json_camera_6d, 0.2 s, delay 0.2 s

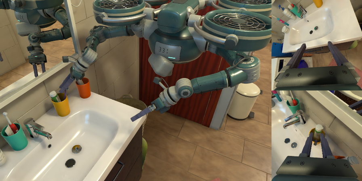R -372 -10 991, -68 68 28, -29 -60 75, 26. L 12 105 833, -73 50 46, 43 -18 88, 80. Camera 778, -1 -78 -63
{"right": {"position": [-0.372, -0.010, 0.991], "rotation": [-0.675, -0.426, -0.603, -0.289, -0.600, 0.746], "gripper": 0.026}, "left": {"position": [0.012, 0.105, 0.833], "rotation": [-0.525, -0.847, 0.085, 0.432, -0.179, 0.884], "gripper": 0.080}}

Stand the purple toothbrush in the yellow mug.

{"right": {"position": [-0.330, -0.051, 0.981], "rotation": [-0.673, -0.422, -0.607, -0.290, -0.605, 0.742], "gripper": 0.066}, "left": {"position": [0.012, 0.105, 0.833], "rotation": [-0.525, -0.847, 0.085, 0.432, -0.179, 0.884], "gripper": 0.080}}
